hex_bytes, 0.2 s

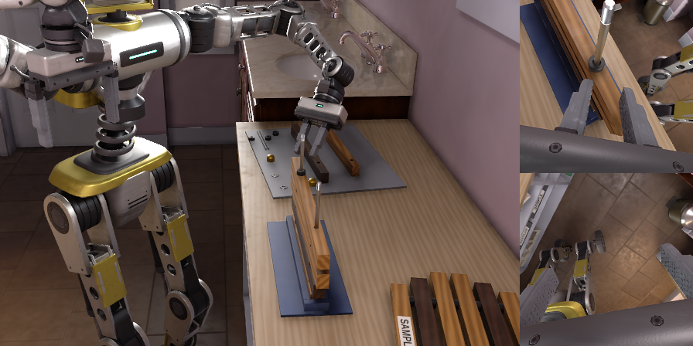R -267 341 820, 0 100 0, -62 0 -78, 110. L 110 574 1237, -38 72 -58, -84 0 54, 30. Base. Camera 778, 0 46 89, 100 -1 0

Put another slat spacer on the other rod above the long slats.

8008008008008008000006C69D97398067A47D6B9F800800800
